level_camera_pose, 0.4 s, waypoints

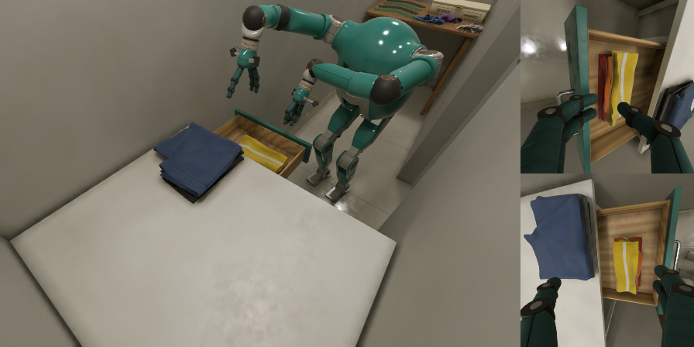R -56 480 821, -18 96 -22, 58 28 77, 126, tips 0 -75 146, 12 73 146, -12 74 146. L 137 641 855, -40 84 -37, -50 -54 -68, 28, tips 0 23 145, 12 -22 147, -12 -22 147. Base. Camera 1490, 2 76 65, 100 -2 0
R486620455482596478558528577126t500500500i500500500m500500500 L534660464460584463450446432028t500500500i500500500m500500500 B500500500

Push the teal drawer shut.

L540667483450576458454436438029t500501501
